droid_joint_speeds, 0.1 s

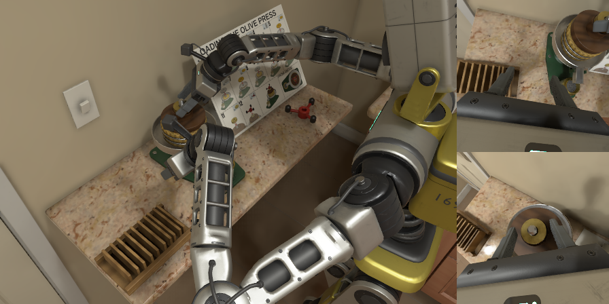R joints 84 12 -74 78 -119 68 31, 592 63 193, 53 38 -75, 58 -81 0, 64. L joints 59 66 -46 129 -117 82 43, 460 241 185, 60 -13 -79, -21 -98 0, 70. Torso joints 468. Base. Camera 35 668 827, 39 -58 -71, -83 -55 -1

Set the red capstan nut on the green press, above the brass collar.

[0.10, 0.13, 0.07, 0.27, 0.08, 0.18, 0.10, 0.42, 0.00, 0.00, 0.00, 0.01, 0.00, 0.01, 0.01, 0.37, 0.000, 0.000, 0.000, 0.00]
